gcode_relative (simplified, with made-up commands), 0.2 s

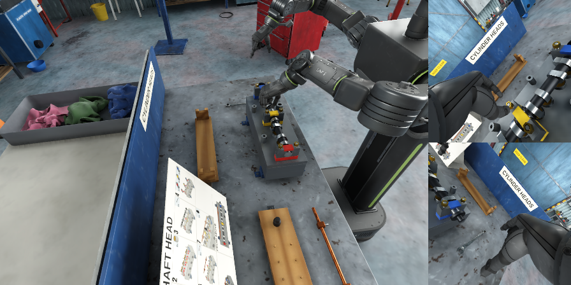R 452 -329 252, 0 0 -100, 96 27 0, 57, tips 13 -9 104, 13 85 105, 5 36 62, -8 34 55, -18 33 50. L 498 1 218, 5 -2 -100, -96 26 -5, 12, tips 13 -22 105, 12 -56 105, 6 -36 61, -8 -34 54, -18 -33 49. Base. Camera 710 674 773, 0 -68 -73, -99 9 -9

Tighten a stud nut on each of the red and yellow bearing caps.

T1 G91 G1 X0.3 Y-0.1 Z8.7
T2 G91 G1 X-0.4 Y0.1 Z9.3 A0.0 B0.0 C0.0 S11.5
T2 M100 (middle) -1.0 0.1 1.3
T2 M100 (ring) 0.0 0.0 1.4
